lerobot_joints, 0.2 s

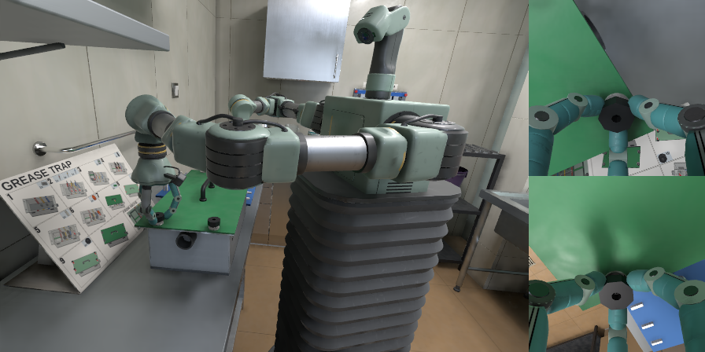R joints 103 82 -101 134 -123 110 -89, 319 -374 175, 0 0 -100, 28 -96 0, 24, tips 0 -20 145, 18 9 146, -17 11 146. L joints 88 6 -83 67 -134 117 96, 571 -8 176, 0 0 -100, 29 96 0, 25, tips 0 20 146, 17 -11 146, -18 -9 146. Torso joints 435. Base. Camera 469 618 492, -24 -92 -32, -97 23 7
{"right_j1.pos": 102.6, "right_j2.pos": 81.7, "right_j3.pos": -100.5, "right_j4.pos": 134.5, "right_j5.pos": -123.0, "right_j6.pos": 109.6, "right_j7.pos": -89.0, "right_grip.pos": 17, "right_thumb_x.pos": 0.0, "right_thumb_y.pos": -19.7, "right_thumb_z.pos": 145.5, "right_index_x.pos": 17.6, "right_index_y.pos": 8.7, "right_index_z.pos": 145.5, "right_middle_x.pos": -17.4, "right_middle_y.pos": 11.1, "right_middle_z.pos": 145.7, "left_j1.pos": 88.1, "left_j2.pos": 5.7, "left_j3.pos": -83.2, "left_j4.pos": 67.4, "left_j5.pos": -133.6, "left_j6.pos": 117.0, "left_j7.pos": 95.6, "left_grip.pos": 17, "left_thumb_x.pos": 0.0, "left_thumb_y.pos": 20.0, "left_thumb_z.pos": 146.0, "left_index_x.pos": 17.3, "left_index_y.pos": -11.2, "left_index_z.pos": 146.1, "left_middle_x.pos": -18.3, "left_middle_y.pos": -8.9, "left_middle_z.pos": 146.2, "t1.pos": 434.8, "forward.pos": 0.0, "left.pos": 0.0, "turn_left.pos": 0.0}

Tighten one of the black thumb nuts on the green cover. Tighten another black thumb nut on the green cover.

{"right_j1.pos": 99.4, "right_j2.pos": 81.9, "right_j3.pos": -97.0, "right_j4.pos": 134.6, "right_j5.pos": -123.3, "right_j6.pos": 110.5, "right_j7.pos": -48.0, "right_grip.pos": 6, "right_thumb_x.pos": 0.0, "right_thumb_y.pos": -1.6, "right_thumb_z.pos": 136.0, "right_index_x.pos": -7.3, "right_index_y.pos": -2.3, "right_index_z.pos": 131.1, "right_middle_x.pos": 5.7, "right_middle_y.pos": -4.2, "right_middle_z.pos": 130.7, "left_j1.pos": 91.1, "left_j2.pos": 5.7, "left_j3.pos": -88.9, "left_j4.pos": 67.1, "left_j5.pos": -126.0, "left_j6.pos": 111.9, "left_j7.pos": 55.8, "left_grip.pos": 7, "left_thumb_x.pos": 0.0, "left_thumb_y.pos": 3.9, "left_thumb_z.pos": 138.4, "left_index_x.pos": -2.7, "left_index_y.pos": 1.7, "left_index_z.pos": 134.1, "left_middle_x.pos": 4.7, "left_middle_y.pos": 1.6, "left_middle_z.pos": 134.3, "t1.pos": 435.0, "forward.pos": 0.0, "left.pos": 0.1, "turn_left.pos": 0.0}
